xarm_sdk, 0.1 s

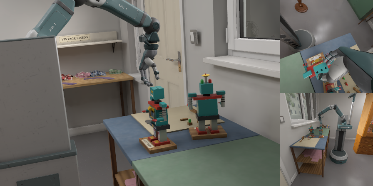R 130 -511 299, -56 -17 -81, 71 41 -58, 41, tips 15 19 124, 24 74 125, 6 74 125. Base. Camera -1183 -83 557, 94 -26 -22, -28 -96 -8
arm.set_servo_cartesian([130.2, -511.3, 298.6, -144.5, -6.4, 115.3])
arm.set_gripper_position(359)
arm.move_thumb(15.3, 18.8, 124.2)
arm.move_index(24.0, 74.4, 125.3)
arm.move_middle(6.4, 74.3, 125.3)
base.move(0.0, 0.0, 0.0)

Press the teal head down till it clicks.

arm.set_servo_cartesian([129.2, -510.1, 298.2, -143.4, -2.5, 106.7])
arm.move_thumb(15.5, 19.6, 123.7)
arm.move_index(24.0, 74.4, 125.5)
arm.move_middle(6.3, 74.6, 125.1)
base.move(0.1, 0.0, 0.0)
